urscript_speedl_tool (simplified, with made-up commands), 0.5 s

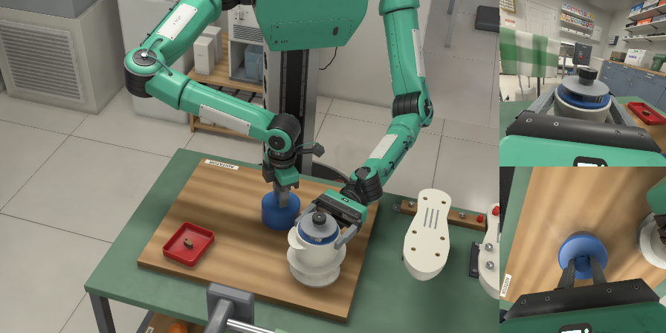R 72 1095 1178, 0 100 0, 35 0 -94, 28. L 151 1043 1007, -63 0 -77, -77 0 63, 98. Base. Camera 1184, 0 64 77, 100 1 0

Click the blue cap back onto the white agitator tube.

right: speedl(in_tool([0.003, 0.011, -0.146, 0.00, 0.00, 0.00]), a=5)
right: rq_move(213)
left: speedl(in_tool([0.000, 0.000, 0.000, 0.00, 0.00, 0.00]), a=5)
left: rq_move(70)
set_base([0.000, 0.000, 0.000])
